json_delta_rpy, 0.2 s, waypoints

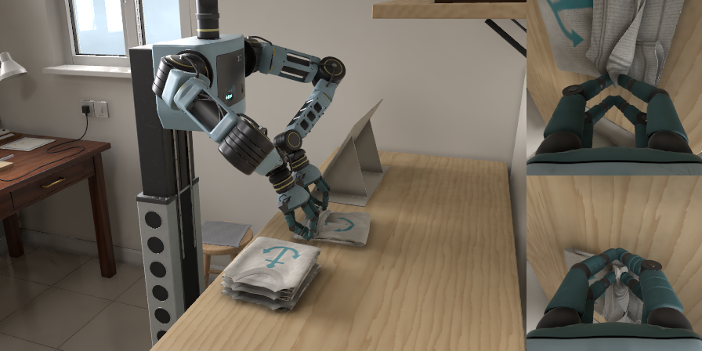R 365 -80 856, 50 0 -87, -87 -4 -50, 0, tips 19 -2 132, 19 7 133, -19 15 129, -19 -3 131. L 355 105 855, 50 0 -87, -87 -4 -49, 0, tips 18 10 129, 19 -7 131, -19 -5 132, -19 5 132. Base. Camera 676 -1345 1483, -31 89 -34, 95 33 -2

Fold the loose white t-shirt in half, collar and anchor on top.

{"right": {"position": {"x": -0.3, "y": -0.9, "z": 1.0}, "rotation": {"roll": 0.0, "pitch": 1.4, "yaw": 0.3}, "thumb": {"thumb_x": 0.0, "thumb_y": -12.1, "thumb_z": -2.5}, "index": {"index_x": 0.0, "index_y": 3.0, "index_z": -6.0}, "middle": {"middle_x": 0.0, "middle_y": 1.0, "middle_z": -1.5}, "ring": {"ring_x": 0.0, "ring_y": -9.0, "ring_z": -3.0}}, "left": {"position": {"x": -0.3, "y": 0.0, "z": 1.5}, "rotation": {"roll": 0.0, "pitch": 1.4, "yaw": -0.5}, "thumb": {"thumb_x": 0.0, "thumb_y": 9.0, "thumb_z": 0.0}, "index": {"index_x": 0.0, "index_y": -6.0, "index_z": -3.5}, "middle": {"middle_x": 0.0, "middle_y": -7.0, "middle_z": -4.5}, "ring": {"ring_x": 0.0, "ring_y": 6.5, "ring_z": -4.5}}}
